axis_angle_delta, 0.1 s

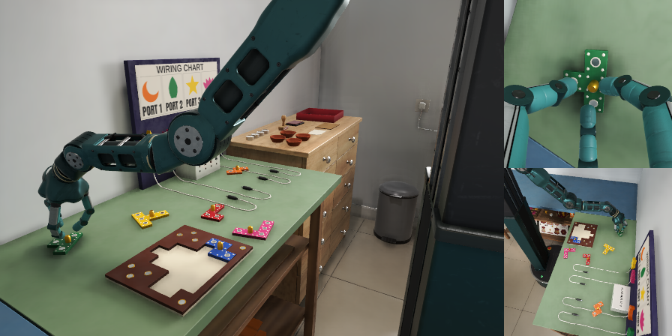R 687 25 50, 26 -3 -97, -96 9 -26, 29, tips 0 -22 152, 20 11 153, -20 11 153. Base. Camera -6 510 444, 37 -87 -33, -92 -39 0

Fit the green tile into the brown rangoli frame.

position: 0.0 0.0 -1.7; rotation: -0.30 -0.92 0.23 0.1; gripper: 1.9; thumb: 0.0 0.4 0.0; index: -0.5 -0.3 0.0; middle: 0.5 -0.3 0.0
